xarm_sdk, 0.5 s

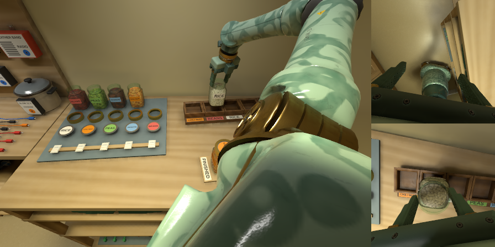R 294 -716 193, 16 -11 -98, -57 -82 0, 65. L 570 149 186, -3 0 -100, 0 -100 0, 110. Base. Head -59 45. Camera 88 -71 580, 36 -61 -70, -86 -51 0
right.set_servo_cartesian([294.2, -716.2, 193.4, 179.8, -11.2, -35.0])
right.set_gripper_position(499)
left.set_servo_cartesian([569.9, 148.5, 186.0, -179.8, 1.8, 0.0])
left.set_gripper_position(850)
base.move(0.0, 0.0, 0.0)
head.move(-59.3, 44.7)

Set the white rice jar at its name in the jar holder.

right.set_servo_cartesian([294.1, -715.7, 195.6, 179.8, -11.2, -35.0])
right.set_gripper_position(417)
left.set_servo_cartesian([569.9, 149.1, 185.9, -179.8, 1.9, 0.0])
base.move(-64.8, -39.9, 0.2)
